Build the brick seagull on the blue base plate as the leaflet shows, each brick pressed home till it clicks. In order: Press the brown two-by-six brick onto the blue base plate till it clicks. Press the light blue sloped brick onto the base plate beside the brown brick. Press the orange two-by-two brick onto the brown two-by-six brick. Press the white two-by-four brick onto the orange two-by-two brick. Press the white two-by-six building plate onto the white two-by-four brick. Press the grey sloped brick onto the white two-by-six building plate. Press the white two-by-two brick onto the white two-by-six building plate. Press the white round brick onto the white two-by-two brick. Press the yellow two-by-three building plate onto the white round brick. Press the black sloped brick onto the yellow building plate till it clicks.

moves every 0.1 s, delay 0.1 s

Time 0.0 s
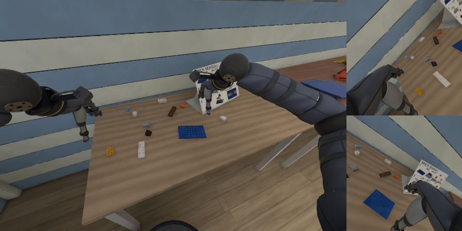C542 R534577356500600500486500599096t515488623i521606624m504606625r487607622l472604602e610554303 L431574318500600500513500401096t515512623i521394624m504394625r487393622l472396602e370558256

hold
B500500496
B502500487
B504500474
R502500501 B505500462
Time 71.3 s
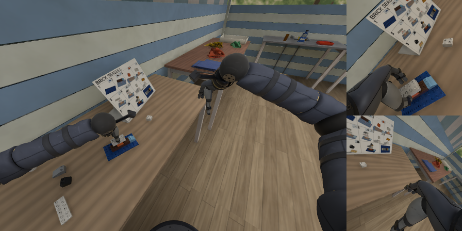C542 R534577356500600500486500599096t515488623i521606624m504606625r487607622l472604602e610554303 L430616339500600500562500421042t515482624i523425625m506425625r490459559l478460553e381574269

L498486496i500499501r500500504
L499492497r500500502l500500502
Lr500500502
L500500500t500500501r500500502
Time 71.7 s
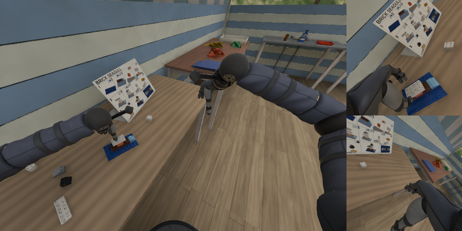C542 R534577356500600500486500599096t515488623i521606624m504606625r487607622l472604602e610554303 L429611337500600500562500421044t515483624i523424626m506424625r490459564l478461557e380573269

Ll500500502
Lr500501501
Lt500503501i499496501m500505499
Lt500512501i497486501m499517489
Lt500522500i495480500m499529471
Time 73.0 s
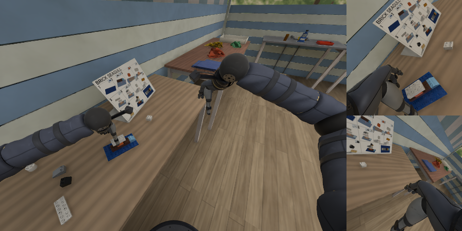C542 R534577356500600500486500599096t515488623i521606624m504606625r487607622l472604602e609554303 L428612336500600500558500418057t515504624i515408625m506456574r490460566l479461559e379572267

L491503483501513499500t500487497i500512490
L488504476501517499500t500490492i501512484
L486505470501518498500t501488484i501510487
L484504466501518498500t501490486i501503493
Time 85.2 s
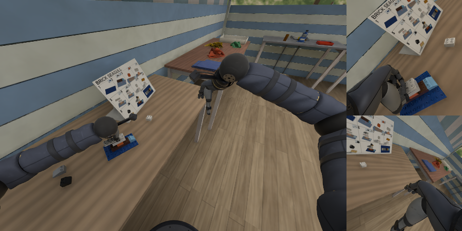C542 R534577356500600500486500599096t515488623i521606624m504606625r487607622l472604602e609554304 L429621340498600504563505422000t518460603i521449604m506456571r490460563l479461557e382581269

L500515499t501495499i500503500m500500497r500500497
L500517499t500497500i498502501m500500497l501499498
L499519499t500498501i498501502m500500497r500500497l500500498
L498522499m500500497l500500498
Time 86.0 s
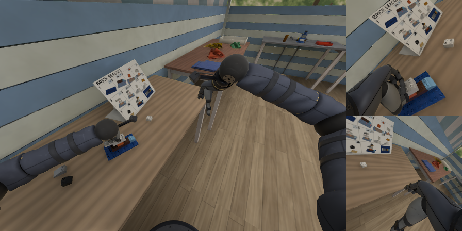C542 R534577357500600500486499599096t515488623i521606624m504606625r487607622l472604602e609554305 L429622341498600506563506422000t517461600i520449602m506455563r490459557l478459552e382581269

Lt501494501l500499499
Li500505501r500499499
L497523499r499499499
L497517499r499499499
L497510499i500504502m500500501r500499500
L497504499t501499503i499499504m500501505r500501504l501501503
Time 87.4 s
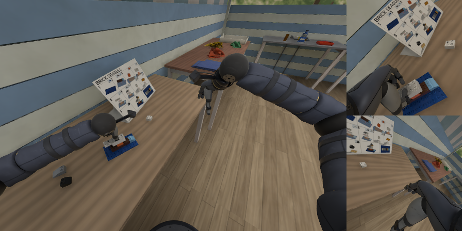C542 R534577356500600500486500599096t515488623i521606624m504606625r487607622l472604602e610554303 L429615339498600503563504422004t517467606i518439608m507457573r490460566l478461559e382578269

L497482498
L496484497e496490500
L497489498
L498495499
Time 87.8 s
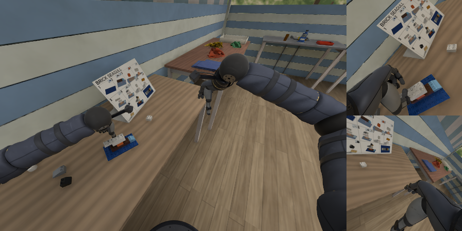C542 R534577356500600500486500599096t515488623i521606624m504606625r487607622l472604602e610554303 L428608338498600503563504422004t517467606i518439608m507457574r490460566l479461559e381575269

hold
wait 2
Lt500501501i500499502
Lt501507509i498490511m499500509
Lt501522517i499475517m498486535
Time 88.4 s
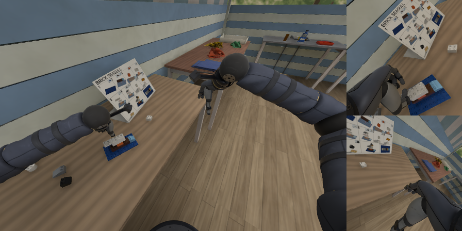C542 R534577356500600500486500599096t515488623i521606624m504606625r487607622l472604602e610554303 L428608338498600503563504422011t518471612i517432616m506457580r490460566l479461559e381574269

Lt500535516i502463513m497457548
Lt498535507i506469504m499442538
Li506483499m501458516
Lt498511498i505493498m503476501
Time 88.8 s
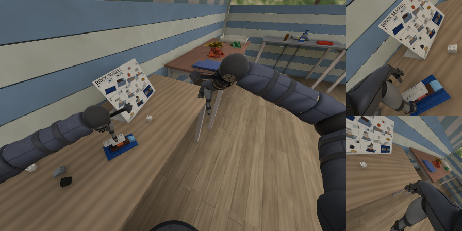C542 R534577356500600500486500599096t515488623i521606624m504606625r487607622l472604602e610554303 L428608338498600503563504422092t517507624i521397625m504404626r490460566l479461559e381574269

Lt499505499m502489499
hold
Li500497499
Lt499494501i500501500m500502500
L497501498t500484501i500509500m500511500
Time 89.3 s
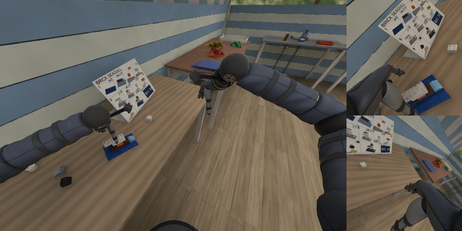C542 R534577356500600500486500599096t515488623i521606624m504606625r487607622l472604602e610554303 L428608338498600503563504422096t515511623i523398626m506394625r490460566l479461559e381575269

L492502495500501500500t500485501i500510500m500512500
L485503491t500488500i500507499m500512500
L478503487499501499500t500487500i500508499m500512500
L470503482t500487500i500510500m500512500
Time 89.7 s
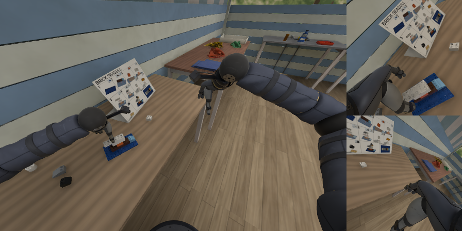C542 R534577356500600500486500599096t515488623i521606624m504606625r487607622l472604602e610554303 L422609334498600502562503421068t515493624i523410626m506410625r490460566l479461559e376574262

L464503479500501500500t500494500i500511500m500512500
L461502477500501500500t500496500i500510500m500506500
L460501476t500498500i500505500m500505500
L460502476499501500500i500503500m500504500
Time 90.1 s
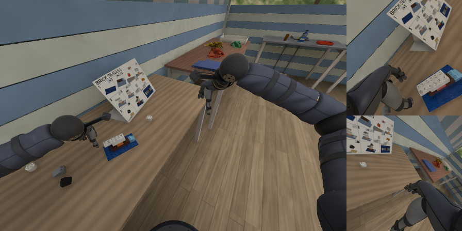C542 R534577356500600500486500599096t515488623i521606624m504606625r487607622l472604602e610554303 L407610325498600502561502421049t515485624i523422626m506420626r490460566l479461559e367567242

L461502477t500496499i500503499m500504499
L461503477500501499500t499500500i500501500m500502500
L461505477500502499500t499500500
L462508477t500501500
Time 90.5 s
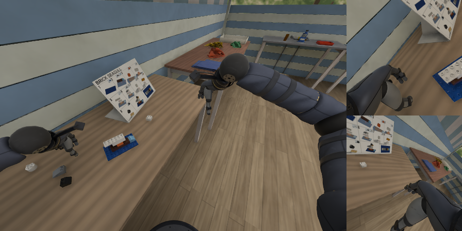C542 R534577356500600500486500599096t515488623i521606624m504606625r487607622l472604602e610554303 L390612315499600501560501420043t515482624i523424625m506424625r490460566l479461559e364556222

L463512478499501500500
L469517482
L477520487
L487519492500501500500
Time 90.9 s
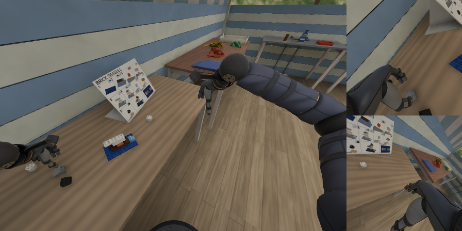C542 R534577356500600500486500599096t515488623i521606624m504606625r487607622l472604602e610554303 L376618306499600500558501419044t515483624i523424626m506424625r490460566l479461559e365547211

L495514497
L499507499
L500502500499500500500
hold
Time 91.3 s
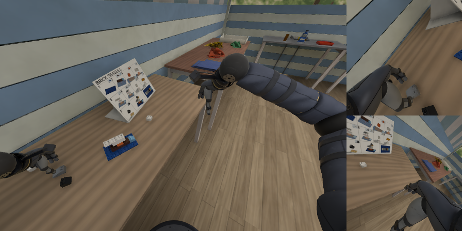C542 R534577356500600500486500599096t515488623i521606624m504606625r487607622l472604602e610554303 L373623304500600500558500418044t515483624i523424626m506424625r490460566l479461559e365547211

hold
L500506500
L500512500500501500500
L500516500
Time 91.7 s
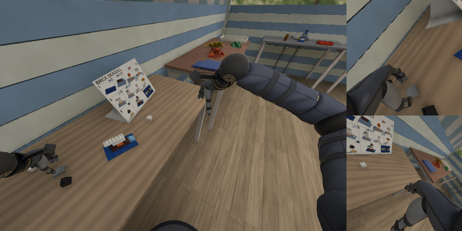C542 R534577356500600500486500599096t515488623i521606624m504606625r487607622l472604602e610554303 L373625304500600500557500418044t515483624i523424626m506424625r490460566l479461559e365548212

L500517500
L500515500501501500500
L500512500t500496501i500505500m500505500
L501508500t500495501
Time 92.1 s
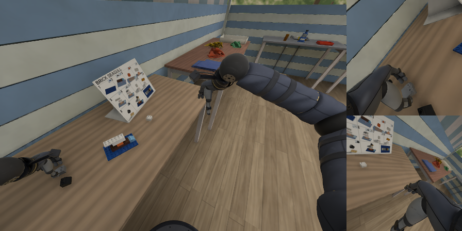C542 R534577356500600500486500599096t515488623i521606624m504606625r487607622l472604602e610554303 L373632304500600500556500417042t515482624i523425626m506425625r490460566l479461559e364550213

L501504500t500495500i500506500m500505500
L500502500t500495500i500506500m500505500
Lt500495500i500506500m500505500
Lt500495500i500506500m500505500
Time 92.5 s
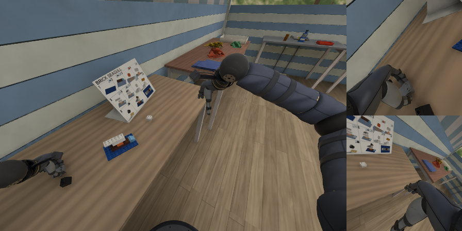C542 R534577356500600500486500599096t515488623i521606624m504606625r487607622l472604602e610554303 L373633304500600500556500417030t515477625i523432626m506431626r490460566l479461559e364551214

Lt500498499i500502499m500501499
Lt500493498i500503499m500503499r500500499
Lt501487497i499505498m500504498r500500497l500500497
Lt501485497i499506499m500506498
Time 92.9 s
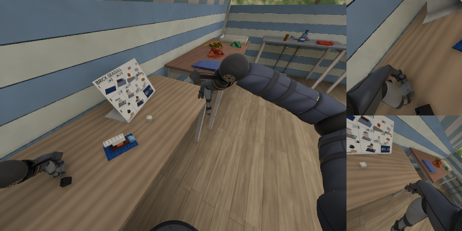C542 R534577356500600500486500599096t515488623i521606624m504606625r487607622l472604602e610554303 L373633304500600500556500417028t515476624i524433625m506433625r490460566l479461559e364551214

L500496500500499500500t501487497i499507498r500500497
L500491500t501487497m500507498r500500497l501499498
L503484501500499500500l501499498
L507478504500498500500r500500497l501499498
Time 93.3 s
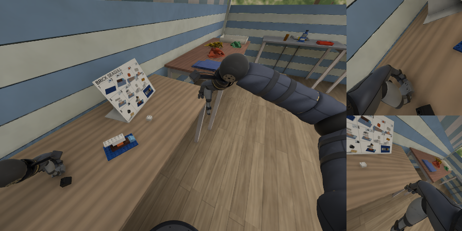C542 R534577356500600500486500599096t515488623i521606624m504606625r487607622l472604602e610554303 L374629305500600500557500418027t515475624i524433625m507433625r490460561l479460555e364550213

L516474510l500500498
L526472515500499500500m499506498r500499497l500500498
L533473519500499500500
L537475522500498500500r500499498l500499498
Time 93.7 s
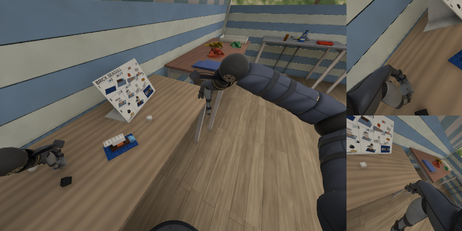C542 R534577356500600500486500599096t515488623i521606624m504606625r487607622l472604602e610554303 L384618311500600500559501419027t515475624i524433625m506433625r490459558l479459553e364554218

L539479524e502523541
L540481524499499500500
L542483525500499500500r500499499
L543486525500498500500
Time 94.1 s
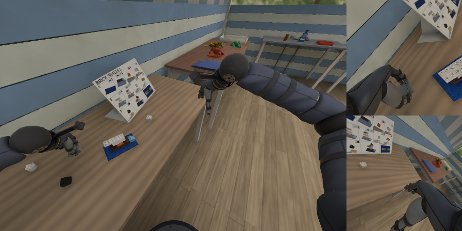C542 R534577356500600500486500599096t515488623i521606624m504606625r487607622l472604602e610554303 L399610320500600500561500420027t515475624i524433625m506433625r490459557l478459551e366564238

L542489525
L542493525500499500500t502487497r499499499
L539500523500499500500
L534507519500499500500
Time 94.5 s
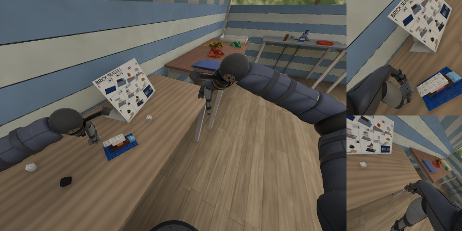C542 R534577356500600500486500599096t515488623i521606624m504606625r487607622l472604602e609554303 L419606333500600500562500422027t515475624i524433625m506433625r490458556l478459551e375572260

L523513513500498500500e516507523
L512516507e509505511
L504513502
L501510500
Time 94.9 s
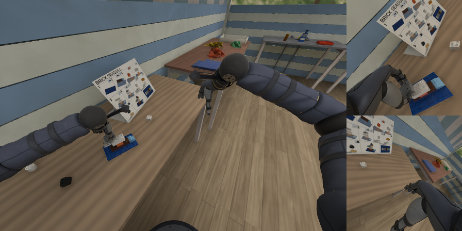C542 R534577356500600500486500599096t515488623i521606624m504606625r487607622l472604602e609554303 L426611337499600499564500423027t516475624i524433625m506433625r490457556l478459551e380575267

hold
hold
hold
L500501499
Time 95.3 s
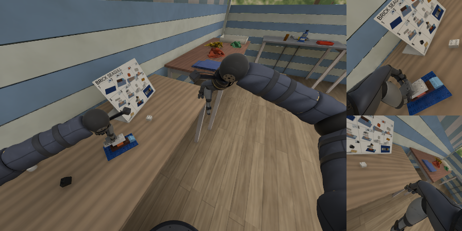C542 R534577356500600500486500599096t515488623i521606624m504606625r487607622l472604602e610554303 L426613337500600500564500423027t516475624i524433625m506433625r490457556l478459551e380575267

L501502498
L501502498
L501503499
L500504500
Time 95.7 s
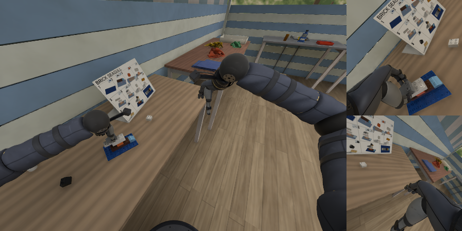C542 R534577356500600500486500599096t515488623i521606624m504606625r487607622l472604602e610554303 L426614336500600500564500423027t516475624i524433625m506433625r490457556l478459551e380576267

L500503500
L500502500
Lt500487497
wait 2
L500504500t501479493i499511497m500510496
L500507500t502470489i498515495m500514494
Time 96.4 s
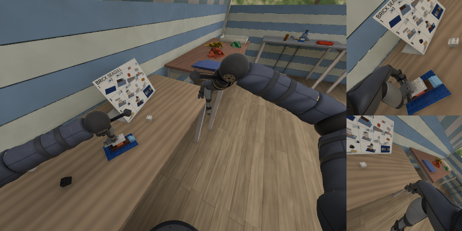C542 R534577356500600500486500599096t515488623i521606624m504606625r487607622l472604602e609554303 L426615337500600500564500423026t515475624i524434625m506434625r490457556l478459551e380576267

L500510500t503469489
L500513501i498515496
L500515501
L501518501
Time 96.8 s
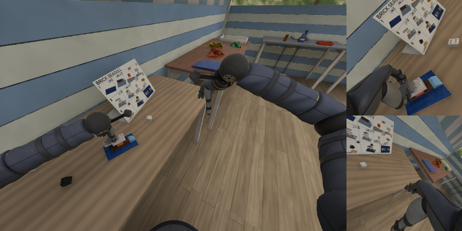C542 R534577356500600500486500599096t515488623i521606624m504606625r487607622l472604602e609554304 L426616338499600501564501423026t514475624i523434625m507434624r490457556l478459551e379577267

L501521501
L501523500
L500523500
L500522500
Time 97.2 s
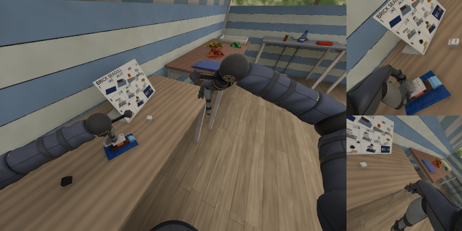C542 R534577356500600500486500599096t515488623i521606624m504606625r487607622l472604602e609554304 L426618338499600501564501423026t513474624i523434625m507434624r490457556l478459551e380578267

hold
Lt504474492i499511497m499510498
L500514499t503481494i499508497m499508498
L500511499t503487496i500505498m499505499r500500501l500500501
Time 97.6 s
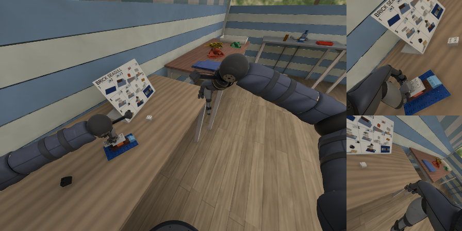C542 R534577356500600500486500599096t515488623i521606624m504606625r487607622l472604602e609554304 L426618338499600502564502423022t513472623i523436625m506435623r490457556l478459551e380578267

L500507499t503492498i500503499m500502500r500501502l500501502
L499503499t502495500i500501500m500501501r500501504l501501503
L499500498t501496500r500500502l500500502
Lt500498500i500501500m500501500r500499499l500500499
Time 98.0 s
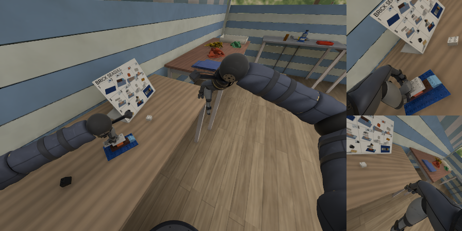C542 R534577356500600500486500599096t515488623i521606624m504606625r487607622l472604602e610554303 L427617337499600500564500423023t514473624i523435625m506435624r490458559l478459554e380578266

L500500499t499501499i500500499m500500499
Lt499503499i500498499m500498499l500499499
L500499500t499504500i500497500m500496500r500500499l500499499
Lt500505500i500496500m500495500
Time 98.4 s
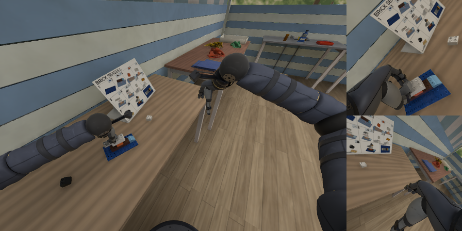C542 R534577356500600500486500599096t515488623i521606624m504606625r487607622l472604602e610554303 L427617337500600500564500423027t513475623i524433624m506433624r490458557l478458552e380578266

Lt501507501i500492501m500493501r500500502l500500501
Lm500494501l501502505
Li500495501m500495501r500502506l501501504
Lt501502500r500502505
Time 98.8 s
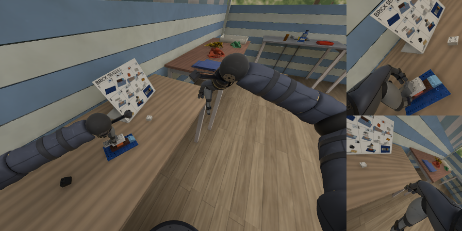C542 R534577356500600500486500599096t515488623i521606624m504606625r487607622l472604602e610554303 L427617337500600500564500423041t514482624i524425625m506425625r490458560l478460556e380577266

Li500499500r500500503l500500502
L500499500500503500500i500499500r500500502
L501497500500509500500r500500502l500500502
L502494500501510500500t500495500i500505500m500504500r500501502l501501502
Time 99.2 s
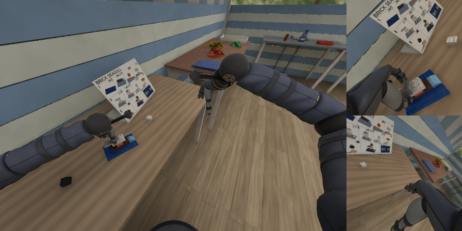C542 R534577356500600500486500599096t515488623i521606624m504606625r487607622l472604602e610554303 L427617337499600500559500419044t515483624i524424625m506424625r490459564l478460558e379577265

L501493500l501501502
L500495500500501499500i500505500m500504500r500500501
Lt500496500i500505500m500504500
Li500505500m500504500
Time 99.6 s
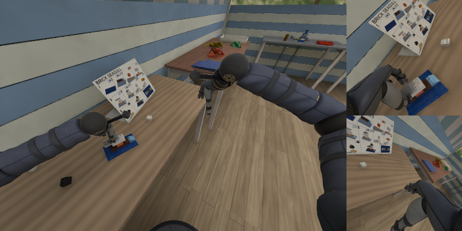C542 R534577356500600500486500599096t515488623i521606624m504606625r487607622l472604602e610554303 L427614337500600500555500417033t515478624i524430625m506429625r490460566l479461560e378576264

Lt500497500i500505500m500504500
Lt500501500i500500499m500504500
Lm500504500
Li500499500m500504500
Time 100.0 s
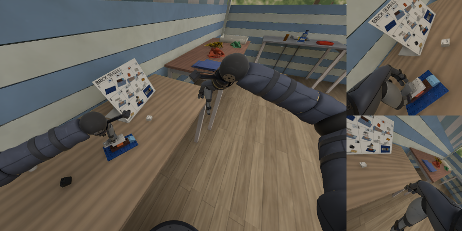C542 R534577356500600500486500599096t515488623i521606624m504606625r487607622l472604602e610554303 L427614337500600500555500417030t515478624i524431625m506435625r490460566l479461560e378576264

Li500499500m500504500
L500499500m500504500
L499498500500502500500i500499500m500504500
L496498499500506501500m500504500
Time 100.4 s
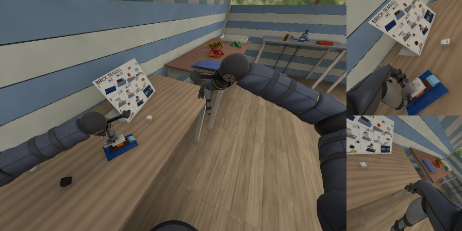C542 R534577356500600500486500599096t515488623i521606624m504606625r487607622l472604602e610554303 L427614337500600500554500416028t515478624i524431625m506439625r490460566l479461560e378576264

L495500499500507501500m500504500
L497501499500504500500m500504500
L499501499m500505500
L501502500m500505500
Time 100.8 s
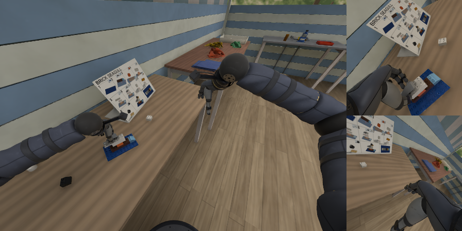C542 R534577356500600500486500599096t515488623i521606624m504606625r487607622l472604602e610554303 L426614336500600500549500413025t515478624i524430625m506445625r490460566l479461560e376575262

L501503500m500502500
L500502500t501495499i500502499m500500499r500500499
Lt501489498i499505499m500502498r500500497l500500498
Lt501486497i499507499m499504497l501500497
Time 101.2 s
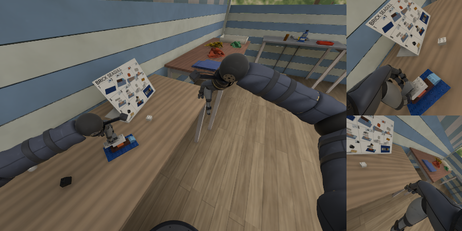C542 R534577356500600500486500599096t515488623i521606624m504606625r487607622l472604602e610554303 L426615336500600500549500413017t516472623i523433624m507447624r490460564l479461558e377575262

Lm499504498r500500497
L500499500t500494499m499505498r500500497l501499497
L500497500m500506498r500500497
L501497499t500494499r500500497l500500498
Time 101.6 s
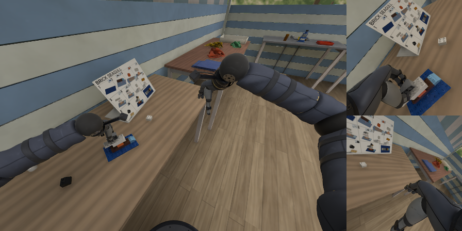C542 R534577356500600500486500599096t515488623i521606624m504606625r487607622l472604602e610554303 L426614336500600500549500413014t516470623i523436624m506448624r490460561l479460555e376575262

L502498499t500492499i500503500m500507498r500500497l500500498
L502499499t500491498l500500498
Lt500490498i500503500m499508497r500499497l500499498
L501501500t500489497i500504499m499510495l500499498
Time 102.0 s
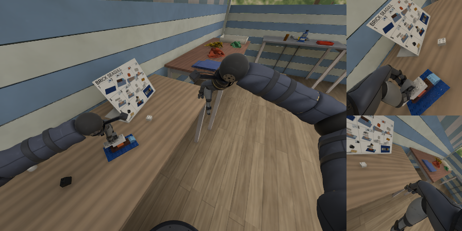C542 R534577356500600500486500599096t515488623i521606624m504606625r487607622l472604602e610554303 L426614336500600500549500413012t516469624i523437625m506448626r490460558l479460553e377575262

L500503500
L500503500
Lt500489497m499510495r500498499l500499499
hold
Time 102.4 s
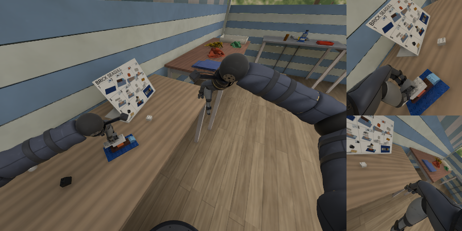C542 R534577356500600500486500599096t515488623i521606624m504606625r487607622l472604602e610554303 L426615336500600500549500413011t516469624i523438625m506448625r490458556l478458551e377575262

hold
L500499500
L500498499
L499498499500501500500
L498498499
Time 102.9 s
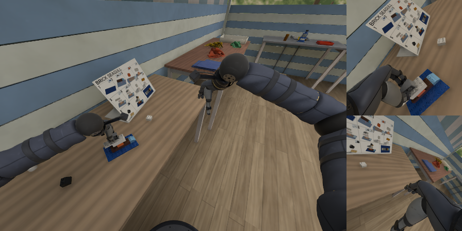C542 R534577356500600500486500599096t515488623i521606624m504606625r487607622l472604602e610554303 L426614336500600500548500413011t516470624i523438625m506448626r490457556l478458551e377575262

L499499499500501500500
L500501499
L500502500
L500503500
